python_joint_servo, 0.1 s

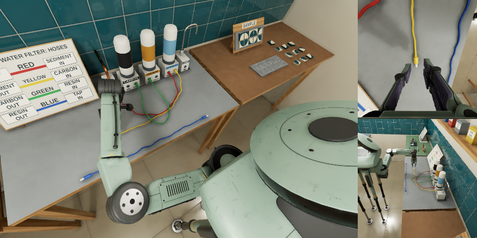R joints -86 111 78 102 -103 -99 -105, 632 285 936, 2 18 -98, -100 7 0, 30. Torso joints 570. Base. Camera 195 289 1616, 42 -36 -83, -52 -84 11
arm.servo_j([-1.505, 1.929, 1.356, 1.788, -1.794, -1.734, -1.828])
arm.gripper.move(0.030)
torso.move(0.570)
base.move(0.000, 0.000, 0.000)

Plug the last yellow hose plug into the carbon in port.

arm.servo_j([-1.498, 1.916, 1.376, 1.792, -1.780, -1.725, -1.845])
